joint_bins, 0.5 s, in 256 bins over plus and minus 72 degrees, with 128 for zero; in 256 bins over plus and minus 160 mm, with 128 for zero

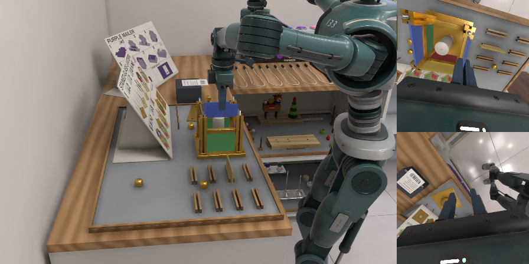R joints 122 71 -108 115 -75 97 -46, 382 -326 285, 0 0 -100, -100 1 0, 32. L joints 111 39 -113 112 -79 76 88, 414 149 193, 0 0 -100, -34 94 0, 3. Torso joints 487. Base. Camera 206 1215 665, 23 -86 -46, -97 -25 -1

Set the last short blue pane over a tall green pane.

128 128 128 128 128 128 128 74 123 127 125 128 122 123 130 0 128 128 128 128
